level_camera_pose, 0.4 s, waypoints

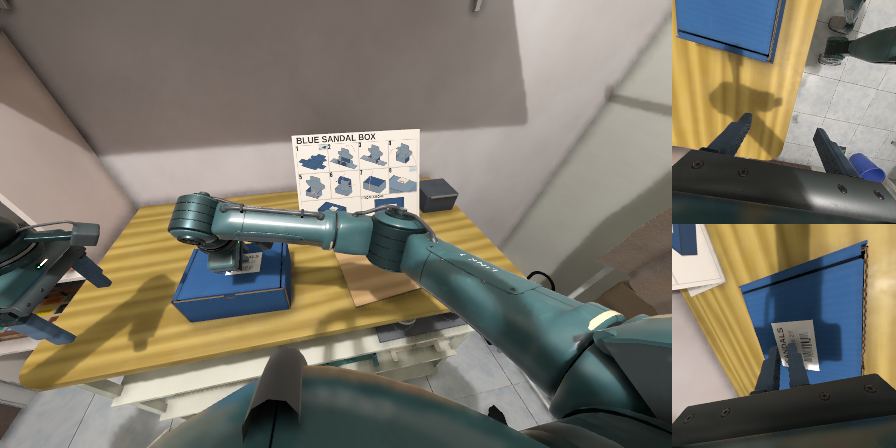R -217 403 341, -6 90 44, 13 44 -89, 12. L -409 341 179, 0 100 0, 17 0 -99, 86. Base. Head -11 42. Camera 528, 0 67 74, 100 0 0
R446601335494590544513544411012 L398585295500600500517500401086 B500500500 E500500

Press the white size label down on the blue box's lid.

R444604336494590544513544411012
